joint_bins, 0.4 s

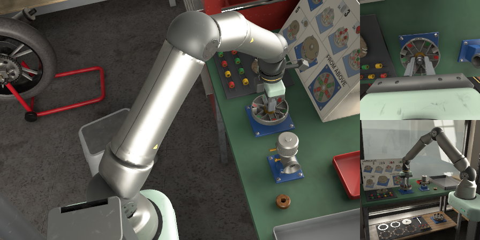R joints 60 40 7 97 -6 44 39, 357 -446 63, 0 0 -100, -100 -2 0, 23. Torso joints 492. Base. Camera -432 -190 1042, 63 2 -78, -14 -98 -14

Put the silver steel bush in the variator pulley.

128 130 128 129 128 126 128 0 128 128 128 128
